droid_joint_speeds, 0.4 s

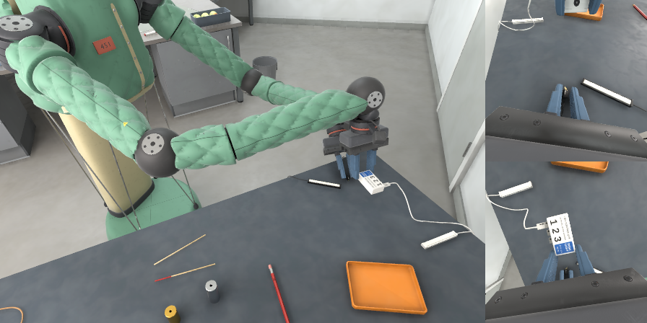R joints 71 11 -63 62 -133 98 85, 1016 -33 893, 19 -18 -97, -69 -72 0, 34. L joints 43 22 -39 82 -121 57 -35, 970 46 799, 46 -62 -63, -86 -49 -15, 16. Torso joints 649. Camera 1056 -696 1471, -40 64 -65, 88 48 -7

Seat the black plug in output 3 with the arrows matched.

[0.00, 0.00, 0.00, 0.00, 0.00, 0.00, 0.00, 0.78, 0.00, 0.00, 0.00, -0.01, 0.01, 0.00, -0.01, 0.88, 0.000]
